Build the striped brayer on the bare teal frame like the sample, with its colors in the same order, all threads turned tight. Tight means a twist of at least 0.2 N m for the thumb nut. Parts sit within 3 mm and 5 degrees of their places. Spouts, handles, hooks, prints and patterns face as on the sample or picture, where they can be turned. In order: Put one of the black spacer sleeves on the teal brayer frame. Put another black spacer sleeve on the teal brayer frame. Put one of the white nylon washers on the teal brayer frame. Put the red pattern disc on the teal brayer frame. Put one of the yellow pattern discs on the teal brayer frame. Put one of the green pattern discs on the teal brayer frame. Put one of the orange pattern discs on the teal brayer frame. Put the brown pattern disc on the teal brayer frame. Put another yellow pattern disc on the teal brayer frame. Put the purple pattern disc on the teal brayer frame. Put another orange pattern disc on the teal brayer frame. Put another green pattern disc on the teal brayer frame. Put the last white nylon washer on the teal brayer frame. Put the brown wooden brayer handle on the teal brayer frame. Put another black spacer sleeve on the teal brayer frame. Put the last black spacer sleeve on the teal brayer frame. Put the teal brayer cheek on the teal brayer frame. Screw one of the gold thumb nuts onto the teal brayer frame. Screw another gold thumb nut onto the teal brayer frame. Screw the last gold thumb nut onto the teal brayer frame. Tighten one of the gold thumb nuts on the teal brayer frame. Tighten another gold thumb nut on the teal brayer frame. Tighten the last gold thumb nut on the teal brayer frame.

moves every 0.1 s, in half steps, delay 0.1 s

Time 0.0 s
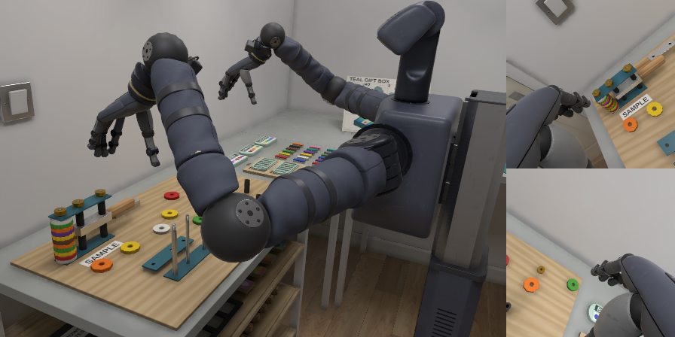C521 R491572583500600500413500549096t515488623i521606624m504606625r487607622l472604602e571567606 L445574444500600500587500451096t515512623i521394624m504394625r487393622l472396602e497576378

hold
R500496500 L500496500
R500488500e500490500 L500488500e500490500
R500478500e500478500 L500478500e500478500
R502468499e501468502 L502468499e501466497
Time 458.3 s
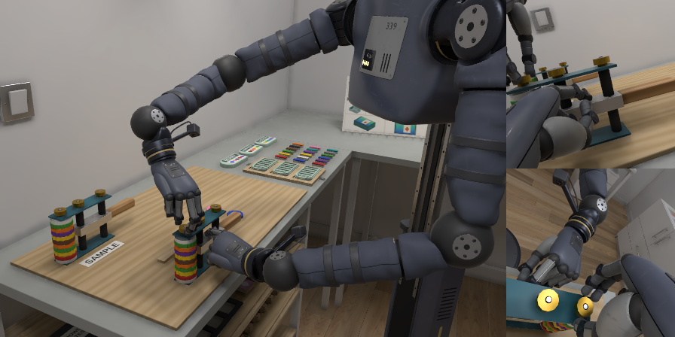C521 R469613449499600500575501434028t515525625i524568625m506569626r490541565l479540559e486546528 L489639460476573565577554467000t533422594i529390621m506460564r490463559l478462554e589591402

R496502499502396499500
R498502501502394499500
R498502501503394501500
R496502501503394501500e525478415
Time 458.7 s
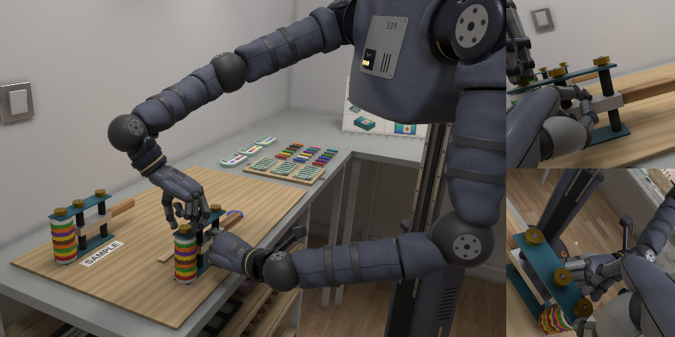C521 R469613449501600499600499505028t515525625i524568625m506569626r490540566l479539560e487542504 L489639460476573565577555467000t533422594i529390621m506460564r490463559l478462554e589591402

R494502502503410501500
R494502500501450502500
R496504501501484502500
hold
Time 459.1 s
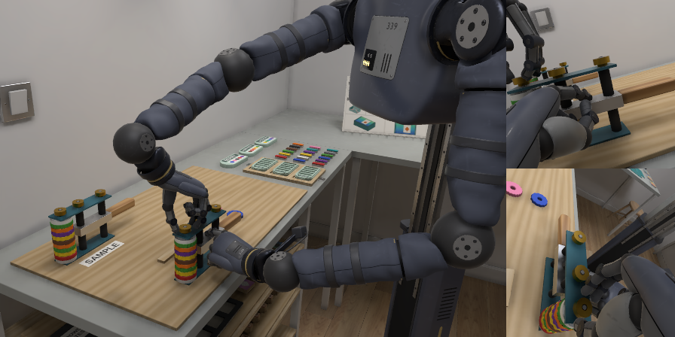C521 R469613449500600500580500560028t515525625i524568625m506569626r490540566l478539560e490539491 L489639460476573565577555467000t533422594i529390621m506460564r490463559l478462554e589591402

R496502501
hold
Rt500504500i500498500m500497500 Li494527505
R496504499t500506500i500495500m500494500
R496508499t500506500
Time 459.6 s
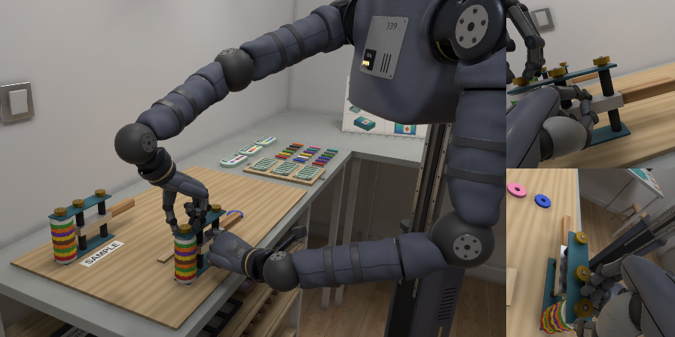C521 R469613449500600500579500561027t515526625i524568625m506568626r490540566l478539560e490539491 L489639460476573565577555467000t533422594i529390621m506460564r490463559l478462554e589591402

R496508501t500506500i500495500m500494500
R496506501500504500500t500503499i499499500m500498499
R496504499500516500500t501509497i499497499m500496498r500500499l500500498
R496504499500532500500t501514495i499495498m500494497r500500497l501500497 Li493526504
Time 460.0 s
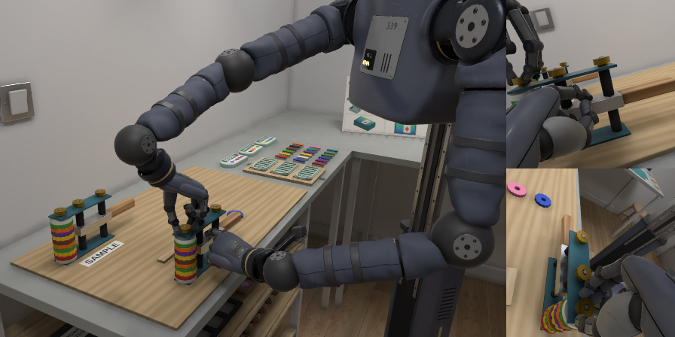C521 R469614449500600500580500560019t515530625i524564626m506564626r490540566l478539560e491539491 L489639460476573565577555467000t533422594i529390622m506460564r490463559l478462554e589591402

R496504501499560498500t502515495i499493498m500493497
R496504501499588498500r500500497l501501497e478508563
R498504501500602500500t502512496r500500497
R498502501498606501500t502513496l500500498
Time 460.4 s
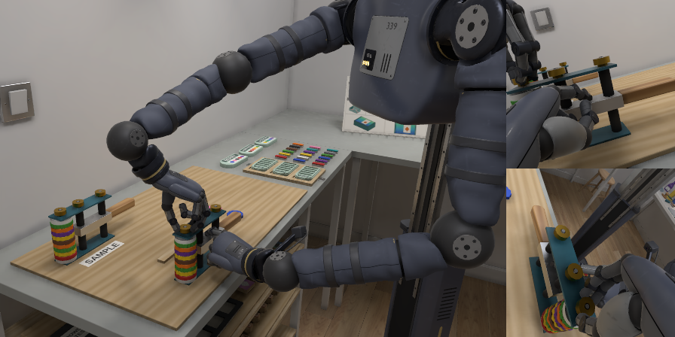C521 R469614449500600500597500523017t515532624i524564625m506564625r490540563l479539557e488541498 L489639460476573565577554467000t533422594i529390621m506460564r490463559l478462554e589591402

R498502501498608501500r500500497l500500498 Li493526505
R496502499498608501500l500500498
R496502499497608499500r500501497l500501498e501514618
R497502499497608499500
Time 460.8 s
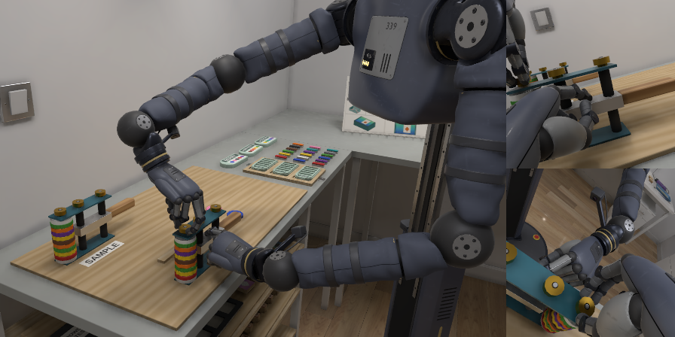C521 R469614449499600501585501448018t515531624i524564625m506564625r490540559l479540554e485545522 L489639460476573565577555467000t533422594i529391621m506460564r490463559l478462554e589591402

R497502499499600498500
R497502499500590500500t501512497m500494498r500501499l500501498
R497502499500584500500
R497502497498582501500t500509498i499495499m500496499r499501499e522520543
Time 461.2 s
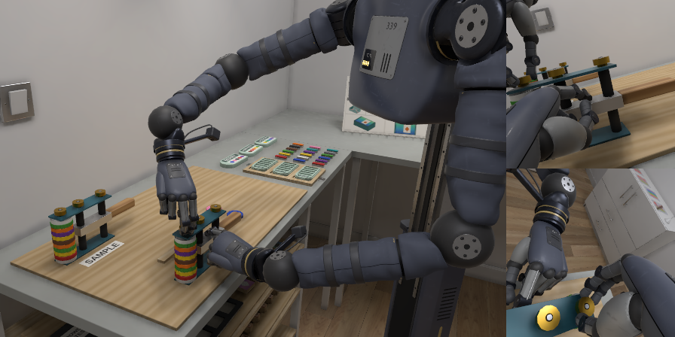C521 R469614449500600501536501407018t516531624i524564625m506563625r490541557l479541552e487546541 L489639460476573565577554467000t533422594i528391621m506460564r490463559l478462554e589591402

R497502497497580499500r499501499e541558532
R497502497497582499500t501511497r499501499e561588517 Li494526506
R496504499500588500500t502513496i499496498m499495498r500501499e565590498
R495502498500596500500t503515496i499495498m499494498
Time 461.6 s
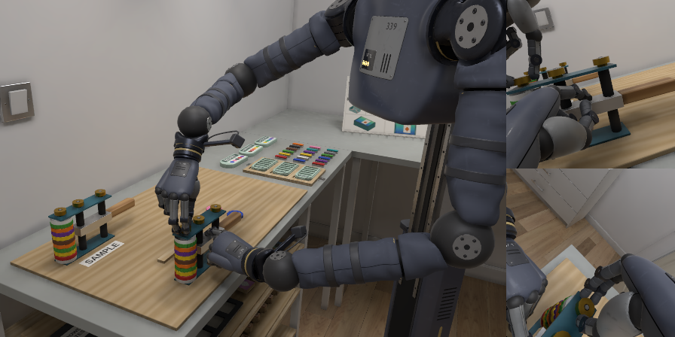C521 R469614449500600500471500404018t514530624i524563625m507563625r490542556l478542551e495556549 L489639460476573565577554467000t533422594i529390621m506460564r490463559l478462554e589591402

R495502498500602500500i499494498
R493502498502608499500
R493502498502610499500
R493502498503604501500e536542409
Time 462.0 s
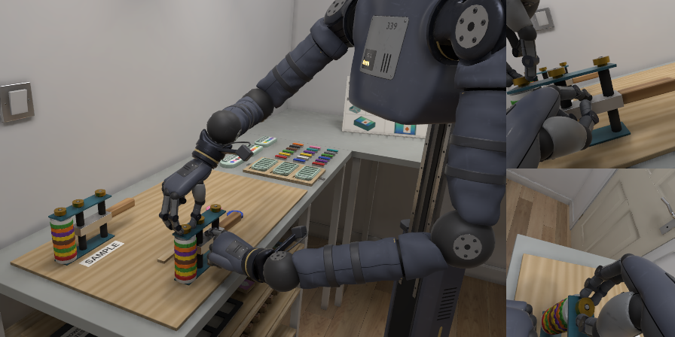C521 R469614449501600499415500447018t515530624i524563625m506563625r490543556l478542551e507571542 L489639460476573565577555467000t533422594i529390621m506460564r490463559l478462554e589591402

R496502499503586501500 Li494526505
R496502499502562499500e507508440
R496502499502532499500
hold
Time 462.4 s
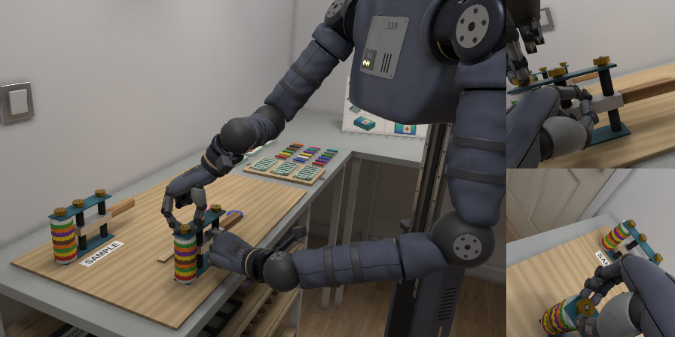C521 R469614449500600499400500507017t515530625i524563625m506562625r490543556l478541551e512577526 L489639460476573565577554467000t533422594i529390621m506460564r490463559l478462554e589591402

hold
R494502500502498499500t502510497i499497499m500497498
R494502500502494499500t500502500i500499500m500499500
R494498500502480499500t500499500i500501500m500501500
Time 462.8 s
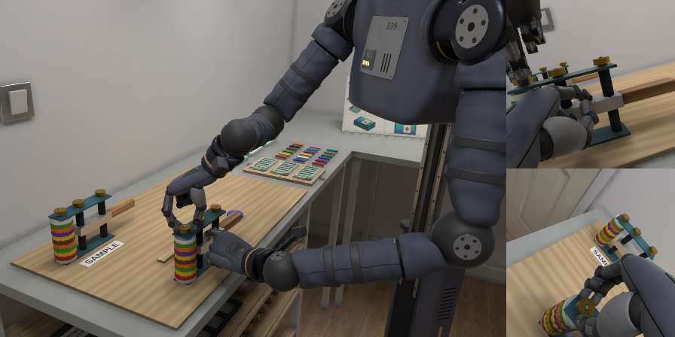C521 R469614449499600499401499510018t514530625i524563625m506562625r490543556l478541551e512577525 L489639460476573565577555467000t533422594i529390622m506460564r490463559l478462554e589591402

R496496499501462497500t500498500i500503500m500503500
R496498501501432497500t500498499i500504500m500504500
R496502501502406499500t500497499i500505500m500505500r500500501l500500501e463460583
R497502503502392499500i500503500r500500503l500499503 Li493526504
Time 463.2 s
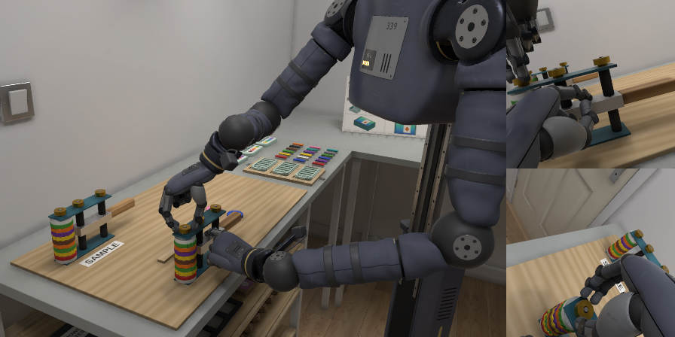C521 R469613449500600499402500482024t514527625i524566625m506565625r490543556l478541551e509575533 L489639460476573565577555467000t533422594i529390622m506460564r490463559l478462554e589591402

R499502503502390499500r500497505l501497504
R498502501499396498500t501500500m501501500r500498506l500499504
R497504499499404498500r500499503l500500502
R496502499499410498500r500500502l500500502
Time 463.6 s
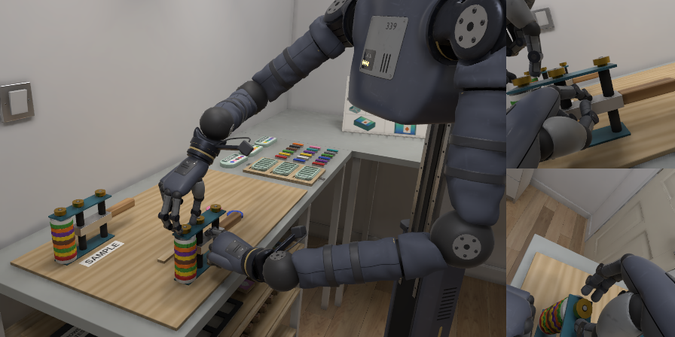C521 R469613449499600501442500418029t515524624i524568625m506569625r490540561l478539555e500563547 L489639460476573565577555467000t533422594i529391621m506460564r490463559l478462554e589591402

R496502501499414498500r500500502e457442492
R496502501499418498500l501500502
R496502499501416497500r500500502
R497502497501412497500r500500502l501500502
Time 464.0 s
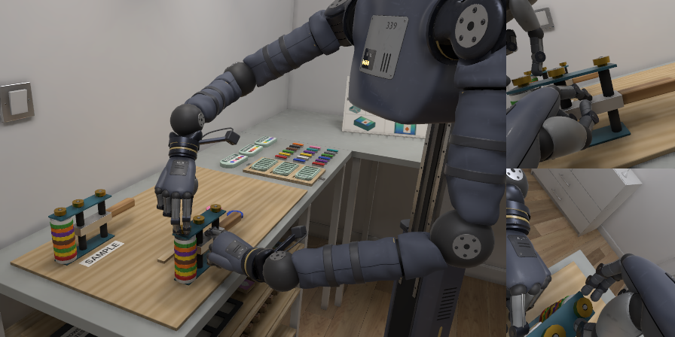C521 R469613449499600500501500400029t515524624i524569625m506569625r490540564l478539557e492552547 L489639460476573565577554467000t533422594i529391621m506460564r490463559l478462554e589590402

R497500497499408498500r500500502l500500502 Li494526505
R497500499500398500500
R497502499500392500500l500500501
R497502499500390500500
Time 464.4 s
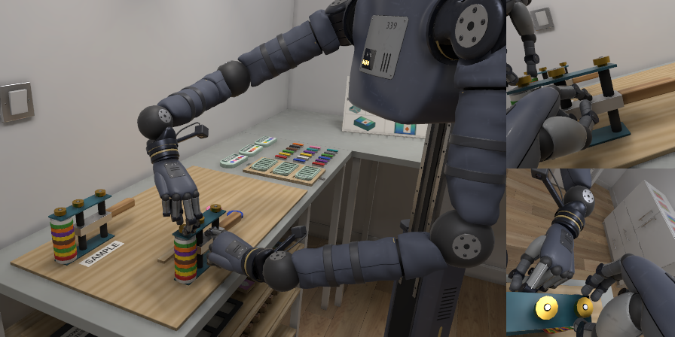C521 R469613449500600500564501423029t515524624i524569625m507569625r490540566l478539559e488550532 L489639460476573565577554467000t533422594i529391621m506460564r490463559l478462554e589590402

R497502499500388500500e493462377
R497500499502388499500
R496500501503390501500 Li493526506
R498502501503390501500
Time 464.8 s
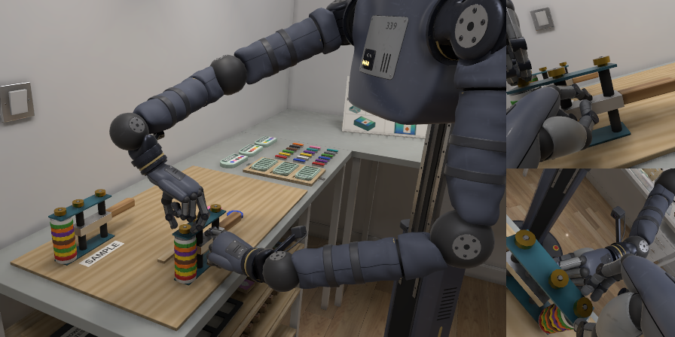C521 R469613449500600499600500493029t515524624i524569625m507569625r490540566l478539559e487543507 L489639460476573565577554467000t533422594i529391621m506460564r490463559l478462554e589591402

R494502502503410501500
R494502502503450501500
hold
Li493526505
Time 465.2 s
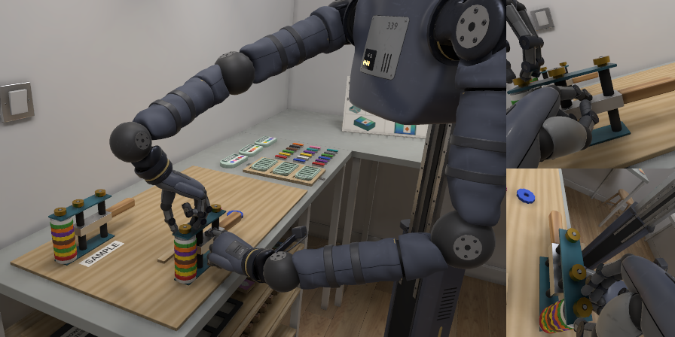C521 R469613449501600500586500551029t515524624i524569625m507569625r490540566l479539559e491541493 L489639460476573565577554467000t533422594i529390621m506460564r490463559l478462554e589591402

R496502501
R498504501t500504500i500496500m500495500 Li493526505
R496508501 Li493526505
R495510504t500504500i500496500m500495500
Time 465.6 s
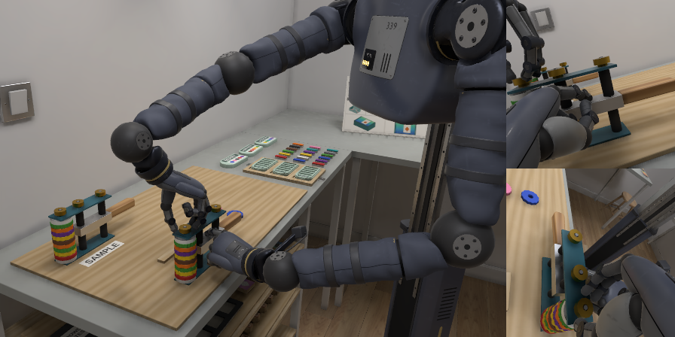C521 R469613449500600500585500552028t515525624i524568625m507568625r490540566l479539559e491541492 L489639460476572565577555467000t533422594i529390622m506460564r490463559l478462554e589591402

R496506501500502500500t500504500i500496500m500495500
R496502501500512500500t500499500i500496500m500500499
R496502501500524500500t500499500i500501500m500499499
R496502501500546500500t500506499i499499500m500496499r500500499e487502530
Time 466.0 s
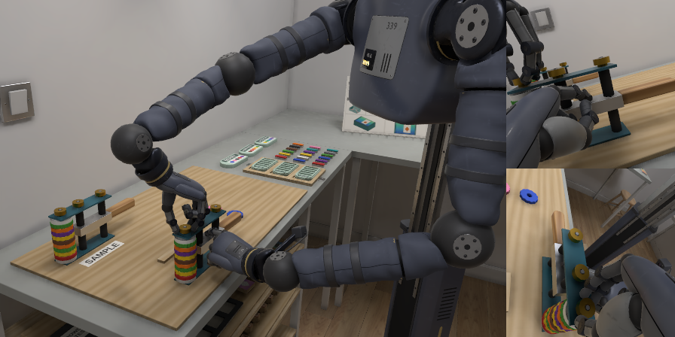C521 R469614449500600500586500551021t515528624i524564625m507564626r490540566l479539559e491541493 L489639460476572565577555467000t533422594i529390622m506460564r490463559l478462554e589591402

R497502499500574500500t501511497i499496499m499493498r500500497l500500497
R496502501500594500500t501513496i499494498m499492497l501500497
R496502501497602499500t501512496m499491496r500500497e478522605
R496502499497604499500t501510497m500492497r500500497l501501498 Li493525504
